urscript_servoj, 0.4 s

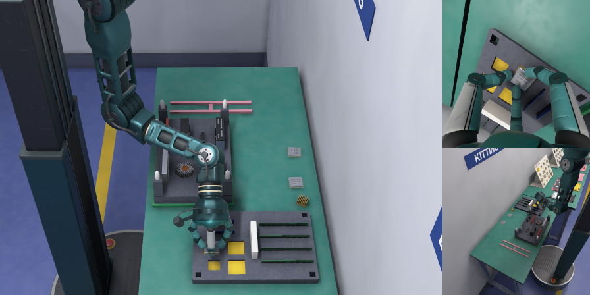R joints 30 -6 94 -51 -64 -107, 312 -255 40, 2 -25 -97, -1 97 -25, 29, tips 0 -17 150, 23 13 152, -22 13 152. Torso joints 817. Base. Camera 317 -1189 1351, 1 70 -71, 100 0 1
servoj([0.5189, -0.1021, 1.6421, -0.8868, -1.1125, -1.8593])
rq_move(204)
set_thumb([0.000, -0.017, 0.150])
set_index([0.023, 0.013, 0.152])
set_middle([-0.022, 0.013, 0.152])
set_torso([0.817])
set_base([0.000, 0.000, 0.0000])

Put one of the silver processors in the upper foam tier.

servoj([0.5211, -0.1000, 1.6287, -0.8879, -1.1051, -1.8525])
rq_move(230)
set_thumb([0.000, -0.018, 0.151])
set_index([0.014, 0.008, 0.149])
set_middle([-0.014, 0.009, 0.149])
